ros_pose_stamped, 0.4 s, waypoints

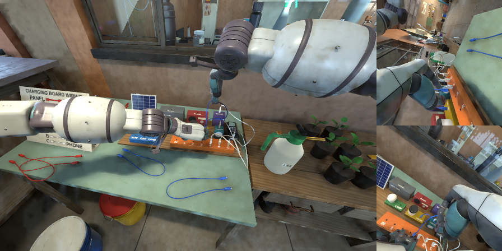R 733 -25 289, 0 0 -100, 100 0 0, 0, tips 24 48 134, 28 64 136, 9 55 80. L 684 25 126, 64 -22 -73, 10 98 -20, 11, tips 21 -36 154, 23 -80 155, 9 -54 93. Base. Camera 229 13 586, 75 10 -66, 14 -99 0
right_pose: {position: {x: 0.7334, y: -0.0250, z: 0.2888}, orientation: {x: 0.707, y: 0.708, z: 0.000, w: 0.002}}
right_gripper: {position: 0.0000}
right_thumb: {thumb_x: 0.0241, thumb_y: 0.0480, thumb_z: 0.1335}
right_index: {index_x: 0.0281, index_y: 0.0645, index_z: 0.1357}
right_middle: {middle_x: 0.0087, middle_y: 0.0553, middle_z: 0.0799}
left_pose: {position: {x: 0.6840, y: 0.0248, z: 0.1264}, orientation: {x: 0.015, y: 0.931, z: -0.111, w: 0.347}}
left_gripper: {position: 0.0114}
left_thumb: {thumb_x: 0.0212, thumb_y: -0.0355, thumb_z: 0.1536}
left_index: {index_x: 0.0232, index_y: -0.0803, index_z: 0.1549}
left_middle: {middle_x: 0.0086, middle_y: -0.0543, middle_z: 0.0928}
base: {forward: 0.0000, left: 0.0000, turn_left: 0.000}

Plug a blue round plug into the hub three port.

right_pose: {position: {x: 0.7424, y: -0.0284, z: 0.3254}, orientation: {x: 0.707, y: 0.707, z: 0.000, w: 0.002}}
right_thumb: {thumb_x: 0.0248, thumb_y: 0.0527, thumb_z: 0.1311}
right_index: {index_x: 0.0288, index_y: 0.0606, index_z: 0.1336}
right_middle: {middle_x: 0.0087, middle_y: 0.0551, middle_z: 0.0802}
left_pose: {position: {x: 0.6917, y: 0.0195, z: 0.1706}, orientation: {x: -0.067, y: 0.919, z: -0.050, w: 0.386}}
left_gripper: {position: 0.0118}
left_thumb: {thumb_x: 0.0211, thumb_y: -0.0358, thumb_z: 0.1537}
left_index: {index_x: 0.0230, index_y: -0.0805, index_z: 0.1549}
left_middle: {middle_x: 0.0086, middle_y: -0.0543, middle_z: 0.0922}
base: {forward: 0.0001, left: 0.0000, turn_left: 0.000}
